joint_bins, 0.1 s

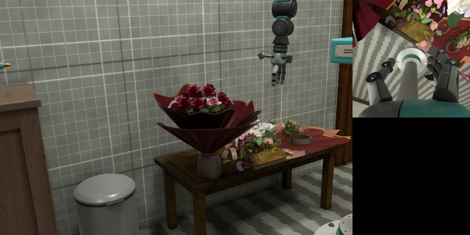R joints -24 58 121 -4 -3 79, 388 189 355, 5 10 -99, 57 -82 -6, 66, tips 0 -41 122, 19 40 123, 0 40 123, -19 40 123. Camera -714 1235 604, 86 -43 -25, -46 -89 -6

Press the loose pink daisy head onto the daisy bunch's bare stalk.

131 140 119 130 128 101 159 128 128 128 128 128 128 128 128 128 128 128 128
